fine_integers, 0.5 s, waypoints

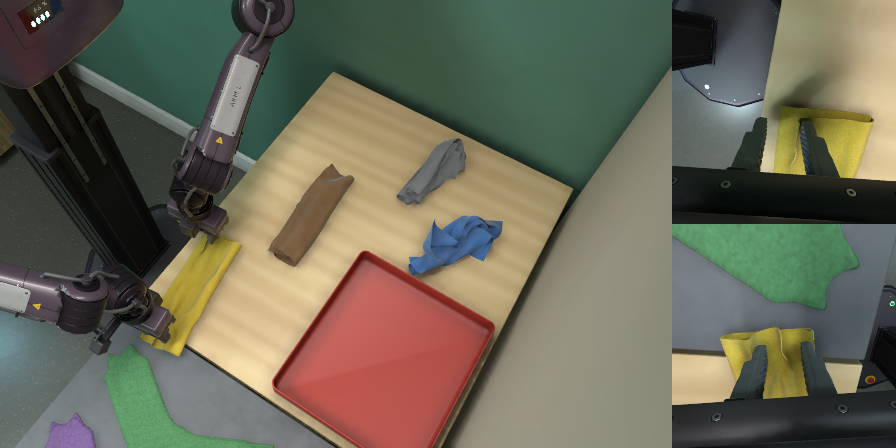R 337 -235 824, 5 0 -100, -99 -13 -5, 32. L 280 -12 824, -8 0 -100, 99 13 -8, 32. Base. Camera 817 -381 1957, -24 42 -88, 85 53 2
33653,-23474,82428,-23329,20523,-516,3153,27987,-1237,82359,-20309,-23115,858,3206,0,0,0

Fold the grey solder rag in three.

30456,-24290,82361,-24091,21173,1288,3153,26257,-1470,82337,-20308,-23112,856,3206,-6,-21,-1
